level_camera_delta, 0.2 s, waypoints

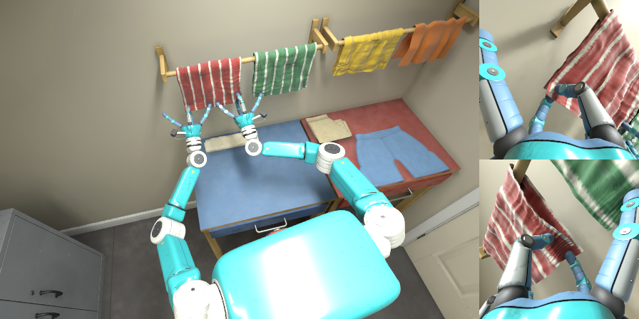R -41 719 781, -29 -49 82, -18 87 46, 29, tips 0 -21 124, 97 0 107, 0 22 122, -84 0 117. L -238 725 741, -14 -49 86, 10 -87 -48, 0, tips 0 0 118, 98 0 107, 0 -13 120, -85 0 117. Base. Camera 1868, -4 83 56, 100 5 0

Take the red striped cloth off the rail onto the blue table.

R500500500500500500483t500511498i501500499m500492498r500500500 Lt500493494i501500499m500506497r500500500
